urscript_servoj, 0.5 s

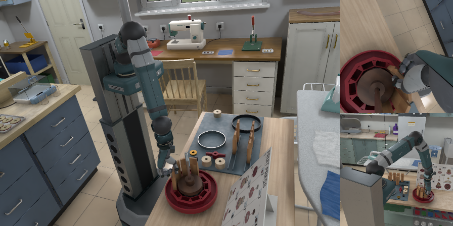R joints 32 57 98 25 109, 512 -251 922, 48 37 -80, -62 -50 -60, 0, tips 17 57 116, 22 67 91, 4 71 98. Torso joints 821. Base. Camera 1039 -834 1699, -57 63 -53, 79 59 -14
servoj([0.5580, 0.9880, 1.7110, 0.4340, 1.9106])
rq_move(255)
set_thumb([0.017, 0.057, 0.116])
set_index([0.022, 0.067, 0.091])
set_middle([0.004, 0.071, 0.098])
set_torso([0.821])
set_base([0.000, 0.000, 0.0000])

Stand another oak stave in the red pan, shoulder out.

servoj([0.5573, 0.9956, 1.7083, 0.4342, 1.9120])
rq_move(203)
set_thumb([0.017, 0.034, 0.125])
set_base([0.000, 0.000, -0.0004])
